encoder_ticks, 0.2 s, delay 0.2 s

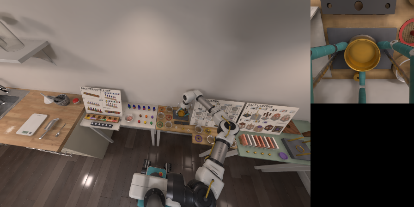R joints 96 34 -106 66 -81 78 150, 652 -179 906, 0 1 -100, 47 88 1, 71, tips 0 -41 199, 37 21 199, -36 21 199. Torso joints 362. Base. Camera 77 4 1876, 56 9 -82, 16 -99 0
3140,2430,840,2804,1124,2940,3750,71,0,-41,199,37,21,199,-36,21,199,362,0,0,2048

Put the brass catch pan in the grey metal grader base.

3135,2431,839,2805,1121,2935,3751,56,0,-35,198,29,15,198,-29,16,198,362,0,0,2048
